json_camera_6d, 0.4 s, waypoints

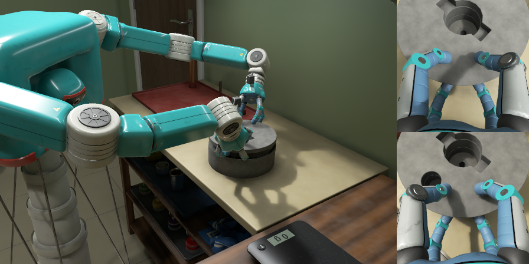R 104 40 1019, 23 35 91, 52 75 -41, 43, tips 0 -29 123, 29 0 123, 0 28 123, -28 0 123. L 155 -32 1162, -20 94 -27, -83 -31 -46, 43, tips 0 29 123, 28 0 123, 0 -28 123, -28 0 123. Base. Camera 1342, -2 -90 -44
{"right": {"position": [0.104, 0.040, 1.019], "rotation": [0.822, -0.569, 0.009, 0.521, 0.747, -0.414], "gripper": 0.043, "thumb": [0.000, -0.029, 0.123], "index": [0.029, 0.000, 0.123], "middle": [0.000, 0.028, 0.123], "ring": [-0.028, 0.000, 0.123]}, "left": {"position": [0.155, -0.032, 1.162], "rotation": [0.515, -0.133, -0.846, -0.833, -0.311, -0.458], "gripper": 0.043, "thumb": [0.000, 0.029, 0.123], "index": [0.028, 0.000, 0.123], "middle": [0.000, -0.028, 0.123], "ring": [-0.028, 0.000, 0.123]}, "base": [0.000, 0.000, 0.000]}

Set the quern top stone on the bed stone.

{"right": {"position": [0.102, 0.038, 1.023], "rotation": [0.817, -0.577, 0.006, 0.530, 0.746, -0.402], "gripper": 0.025, "thumb": [0.000, -0.029, 0.124], "index": [0.029, 0.000, 0.123], "middle": [0.000, 0.010, 0.116], "ring": [-0.018, 0.000, 0.119]}, "left": {"position": [0.154, -0.029, 1.159], "rotation": [0.509, -0.145, -0.849, -0.836, -0.317, -0.447], "gripper": 0.027, "thumb": [0.000, 0.029, 0.123], "index": [0.029, 0.000, 0.123], "middle": [0.000, -0.015, 0.119], "ring": [-0.015, 0.000, 0.118]}, "base": [0.000, 0.000, 0.000]}
